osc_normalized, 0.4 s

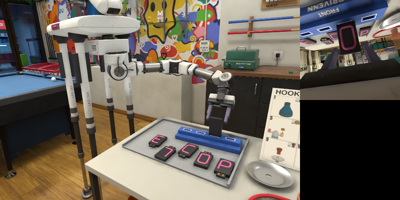R 813 128 127, 21 -75 -63, 96 27 0, 66. Base. Camera 1197 -616 477, -71 64 -30, 68 73 -4

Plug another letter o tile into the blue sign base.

[-0.025, 0.073, 0.112, 0.000, 0.000, 0.000, -0.20, 0.000, 0.000, 0.000]
